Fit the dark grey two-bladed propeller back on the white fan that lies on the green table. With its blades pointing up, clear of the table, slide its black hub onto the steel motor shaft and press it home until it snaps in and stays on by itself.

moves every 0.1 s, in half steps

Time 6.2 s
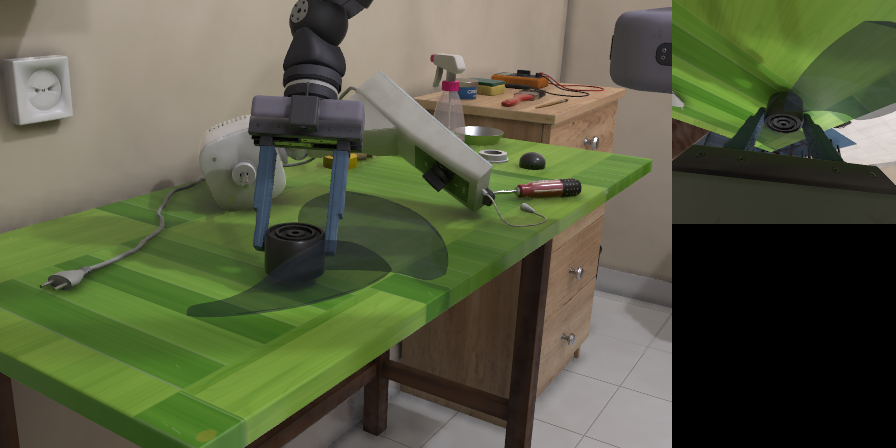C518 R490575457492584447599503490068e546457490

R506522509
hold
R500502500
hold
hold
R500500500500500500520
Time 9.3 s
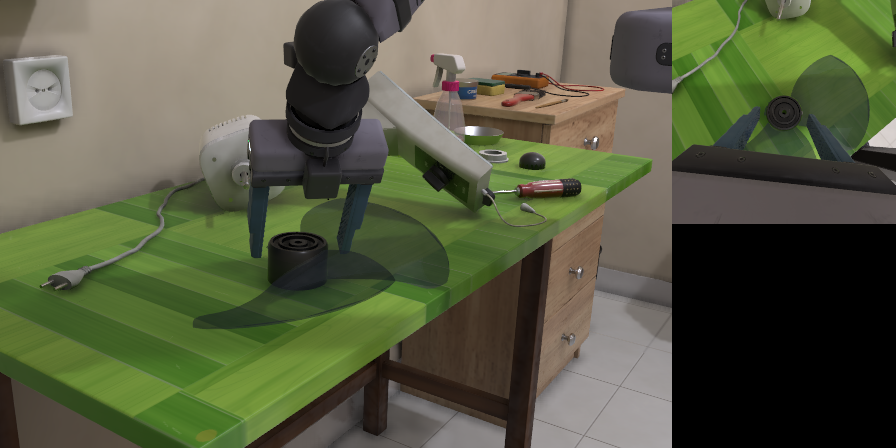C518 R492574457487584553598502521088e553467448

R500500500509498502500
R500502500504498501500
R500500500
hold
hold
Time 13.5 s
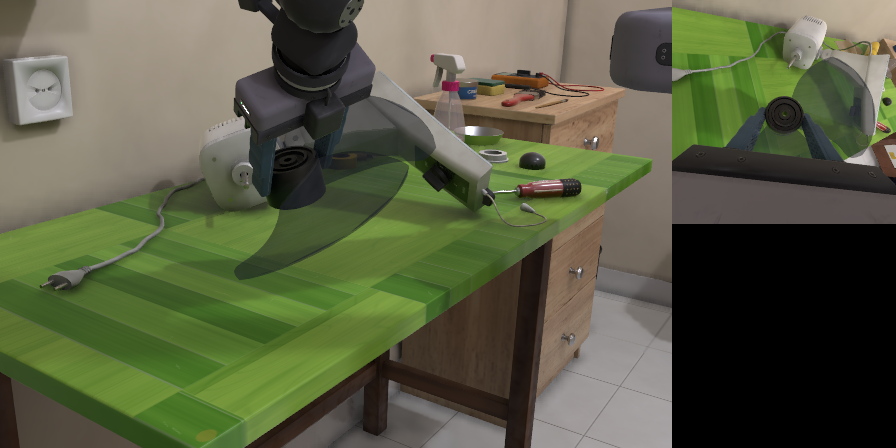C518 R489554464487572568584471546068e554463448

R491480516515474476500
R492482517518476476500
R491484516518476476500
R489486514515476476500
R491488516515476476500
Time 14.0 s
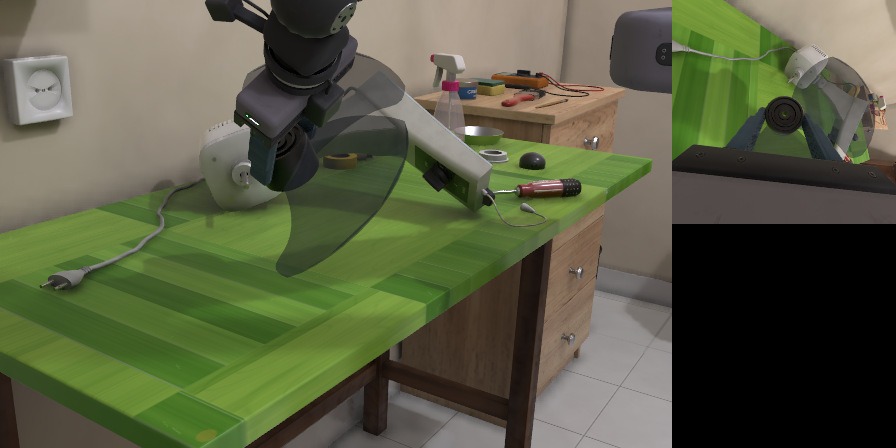C518 R486549469486564576559444558068e554465448

R491490516517476478500
R491492516517474478500
R489494514515474476500
R491496516515474476500
R490500517515476476500
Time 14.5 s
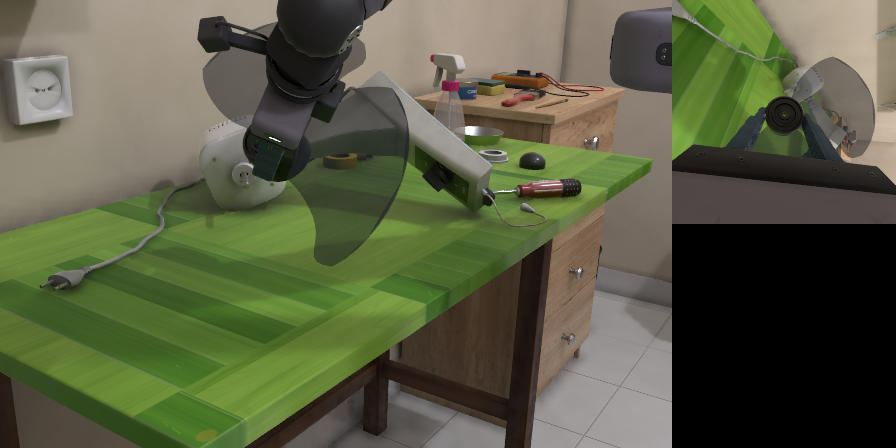C518 R484548473480555581529425559068e553466448

R488502516517476478500
R491506516517476478500
R491508516515476476500
R491510516515476476500
R491512516515474476500
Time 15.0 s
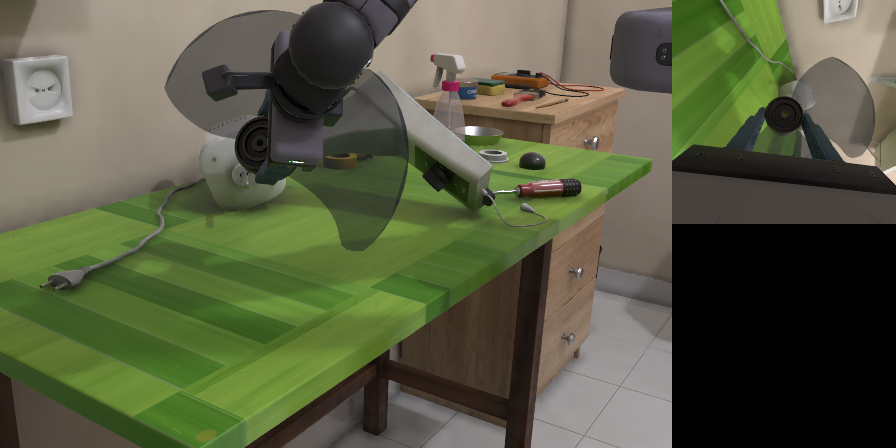C518 R481550478472548583498413550068e553468448

R489514514515474476500
R489514514515476476500
R491518516517476478500
R491518516517474478500
R491520516515474476500
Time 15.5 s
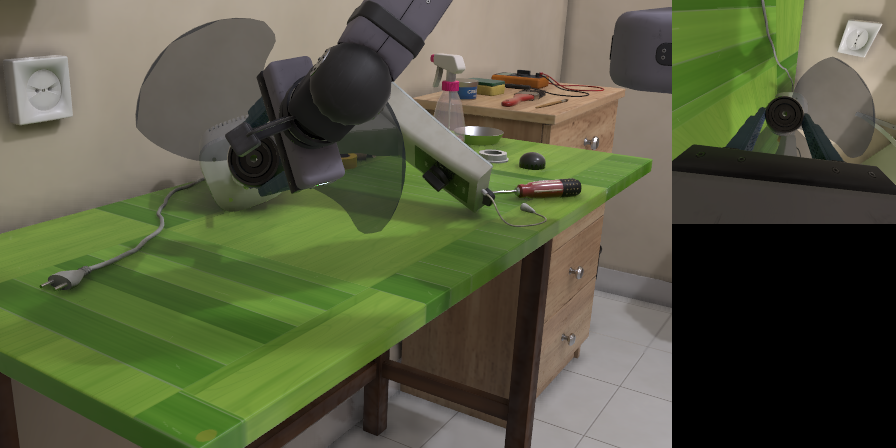C518 R478555482462543582467411532068e552470449

R492520514515476476500
R494522515515476476500
R492524514515476476500
R491522516517476478500
R491522516517474478500
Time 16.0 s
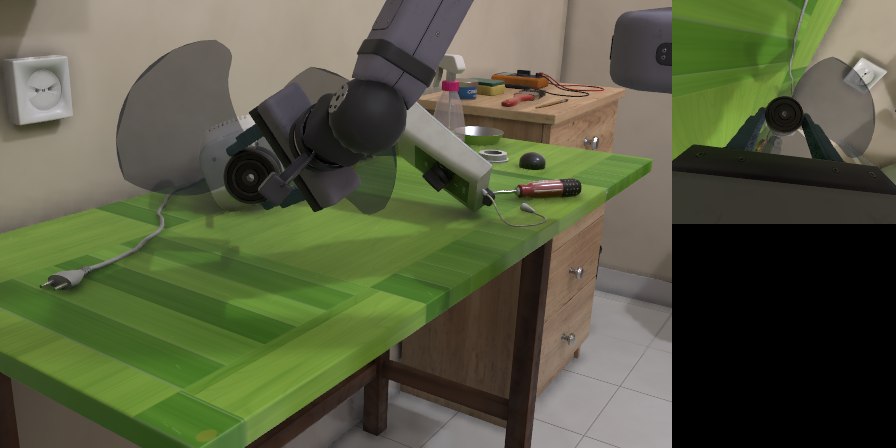C518 R476560486454541579445417511068e551471451

R492524517515474476500
R494528518514478478500
R493530522512480481500
R492526527508486489500
R494518528504494495500
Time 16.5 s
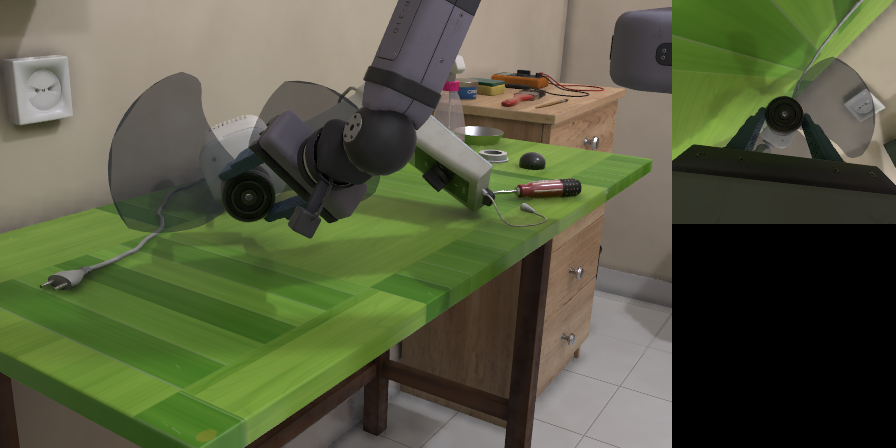C518 R474568492446541574431429489068e548474454

R497510518
hold
R502500501
hold
R499498504
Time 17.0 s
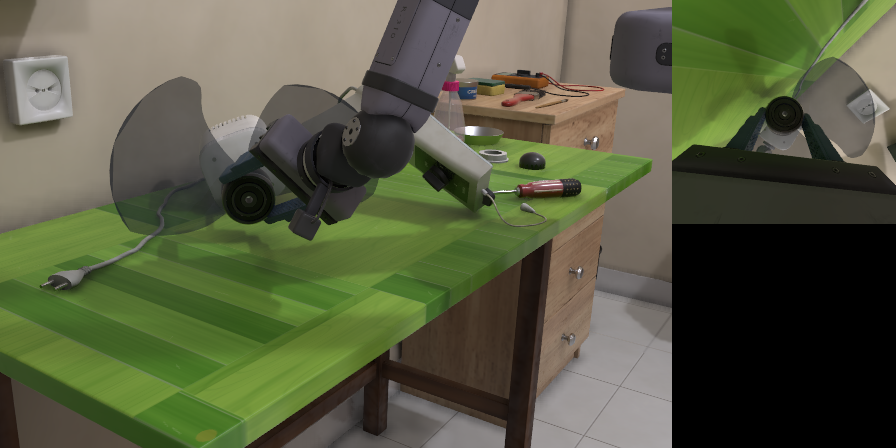C518 R473569494446541574431429489068e548474456

R497498518
R496498532
R494498538
R494498535
R496500529
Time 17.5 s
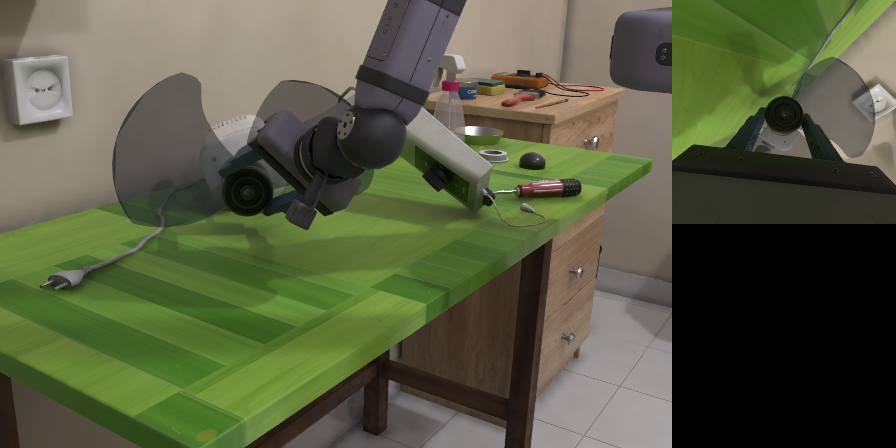C518 R472569502446541574430429489068e546473461

R498498523
R498498513
R498498506
hold
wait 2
R500500503
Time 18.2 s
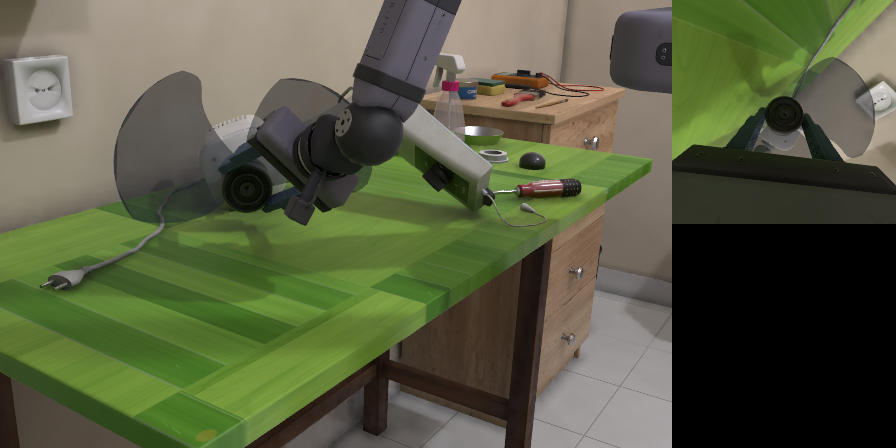C518 R472569505446541574431429489068e545473463

R499500504
R498500506
R498500506
R501500506
R501500506
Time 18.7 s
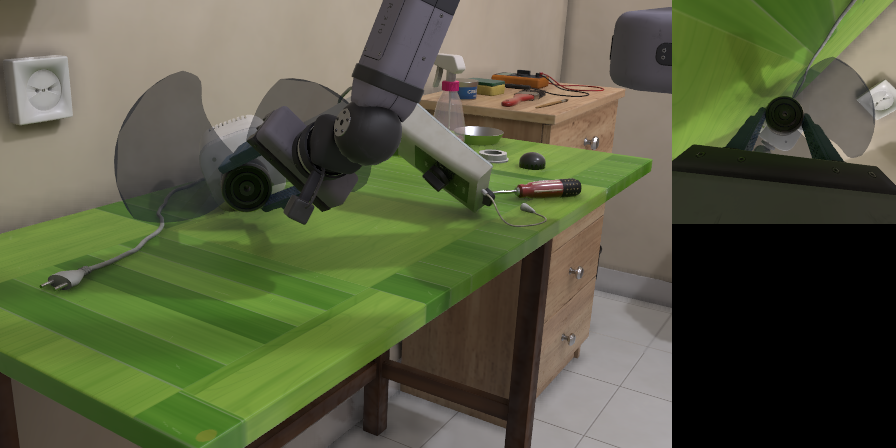C518 R471569507446541574431429489068e545473464

R498498506
R498498506
hold
R500498507502502501500
hold
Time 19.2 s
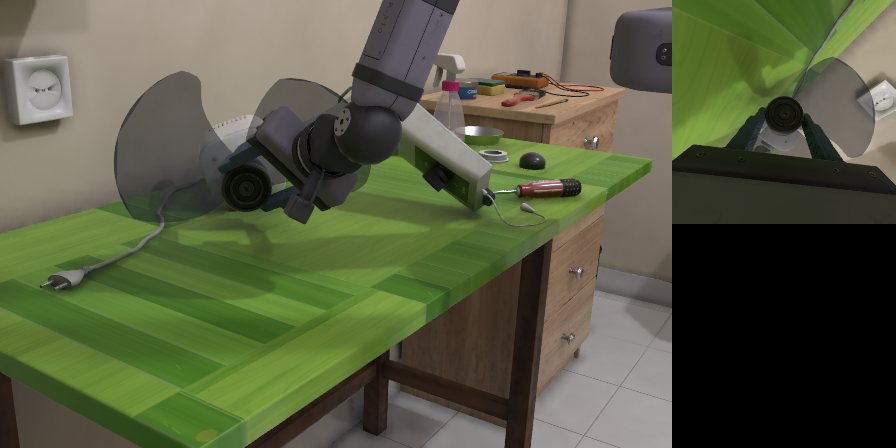C518 R471569507446541574431429488068e545473464

hold
R499498504
R502498501
hold
hold
R498498499
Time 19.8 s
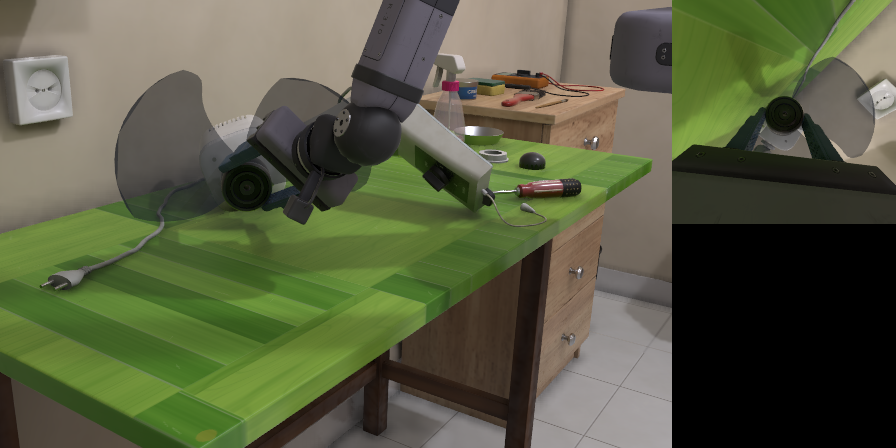C518 R471569507446540574431429489068e545473464

hold
R500498500
R502498501
R502500501
hold
R500500503
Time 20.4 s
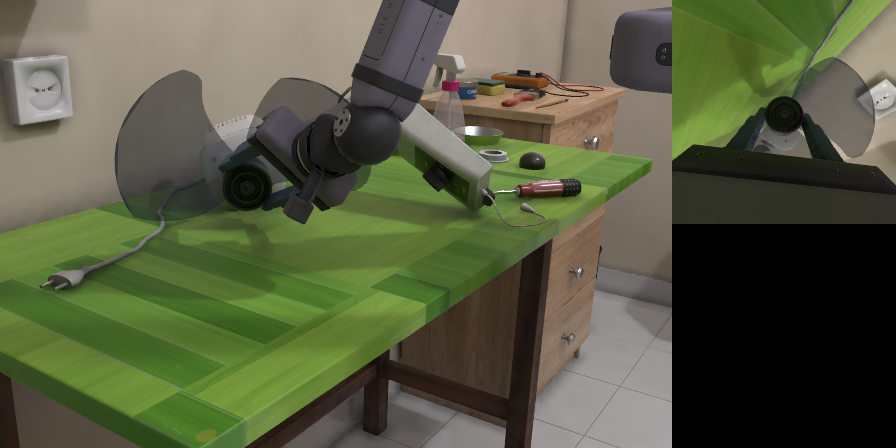C518 R471569507446540574431429489068e545473464

R499500504
R499500504
hold
hold
hold
R499500504
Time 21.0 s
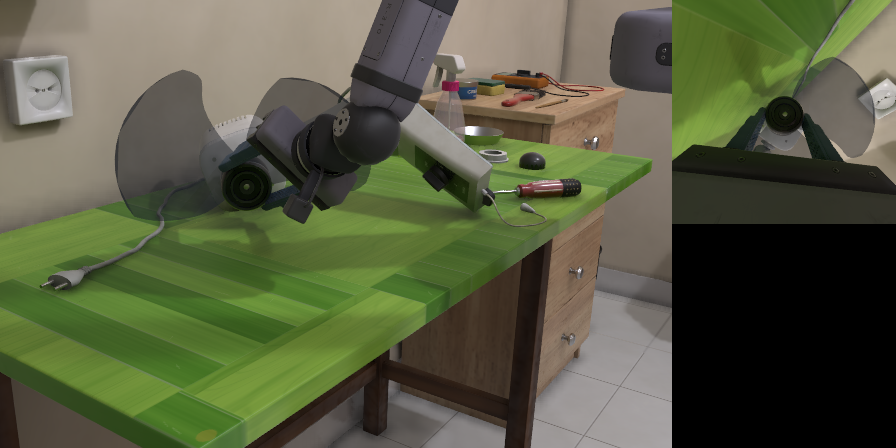C518 R471569508446540574431429489068e545473464

R498500509
R498498513
R498498513
R499500512
R499500512
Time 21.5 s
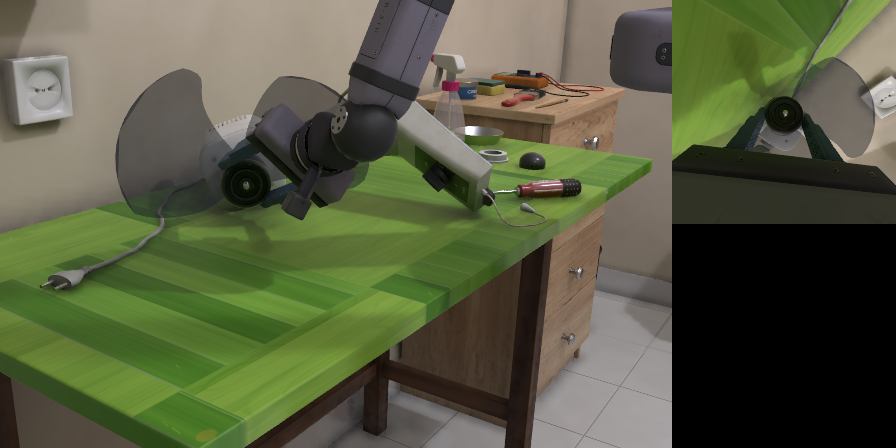C518 R471569511446540574431429489068e544473466

R498500509
R498498506
hold
hold
R499500502
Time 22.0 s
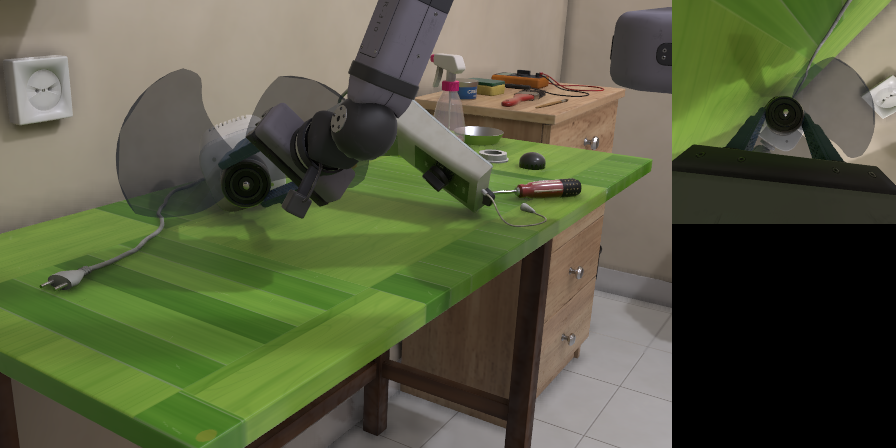C518 R471569511446541574431429489068e544473467

R501500498
R500500497
R501500496
hold
hold
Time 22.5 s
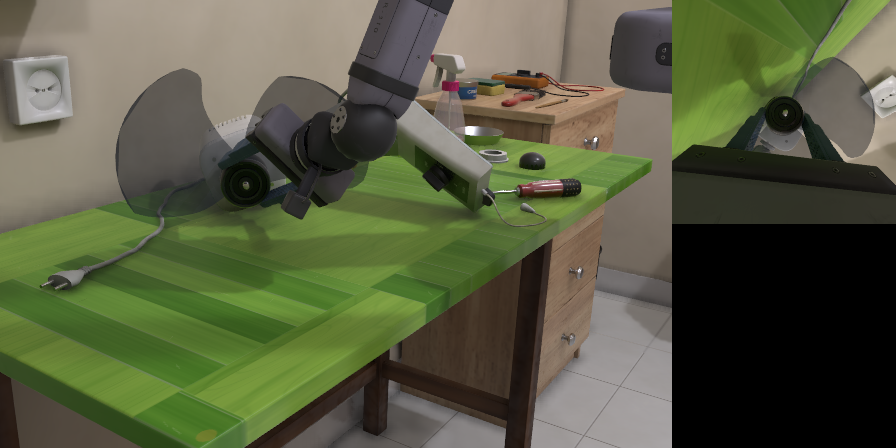C518 R471569511446541574431429489068e544473467

R501500498500500500518
hold
hold
hold
R505496494
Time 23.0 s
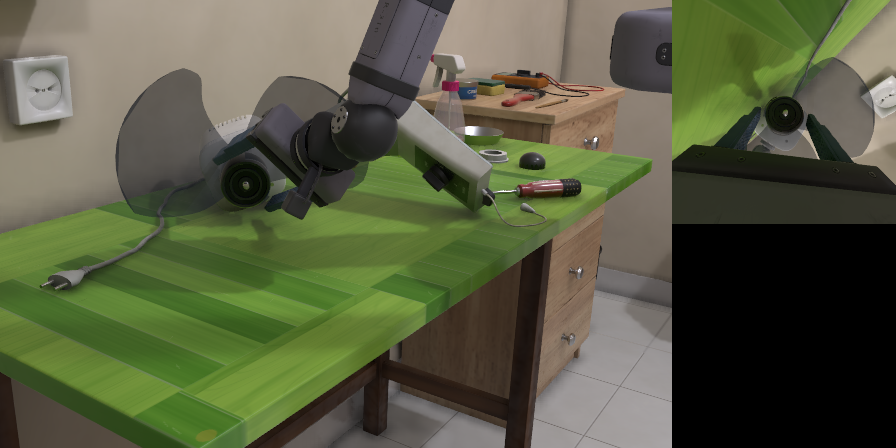C518 R471569511446541574431429489086e544473467

R513490482
R520480470
R526470459
R528460453500500500540
R530454450501500498540
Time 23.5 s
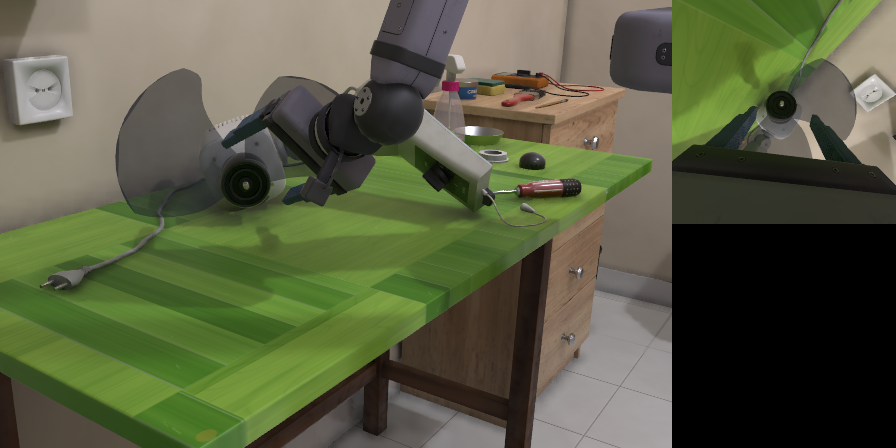C518 R477561501446541574431429488115e547466461

R527450450501502498528
R523446452500502500500
R518446456
R514448461
R510456470
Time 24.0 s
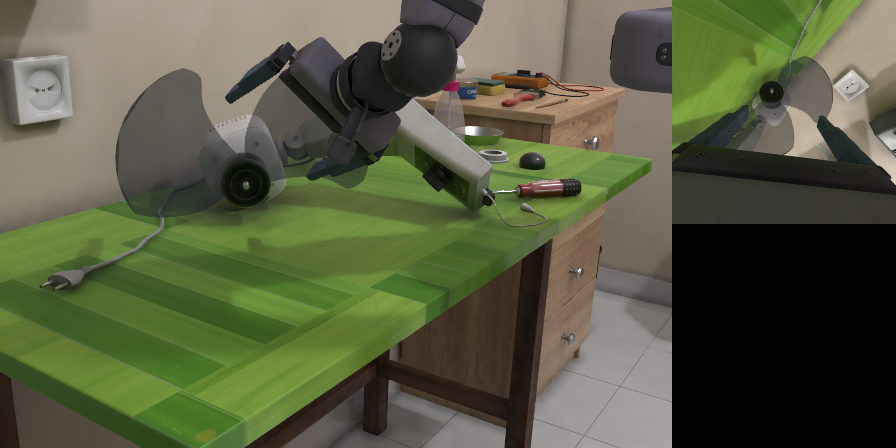C518 R482547488446541574431429489128e555453454

R506466479
R502480487
hold
R500498500
R500500500
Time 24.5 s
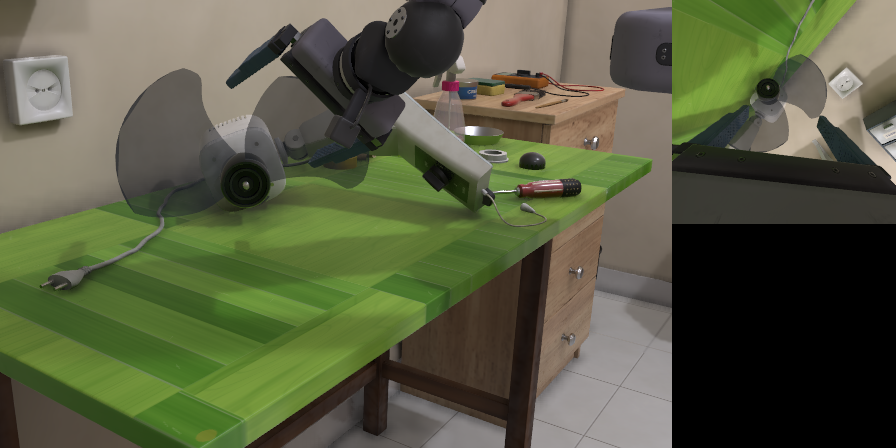C518 R483543486447541574431429489128e557450453

hold
hold
hold
hold
hold
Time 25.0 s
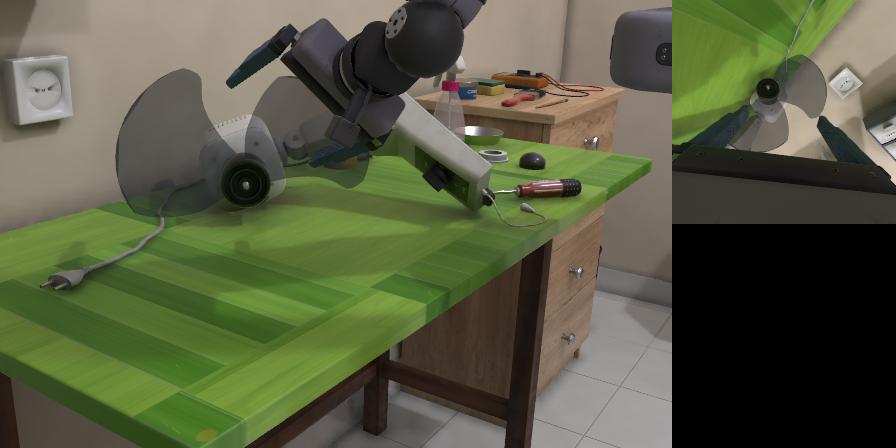C518 R483543486447541574431429489128e557450452

done
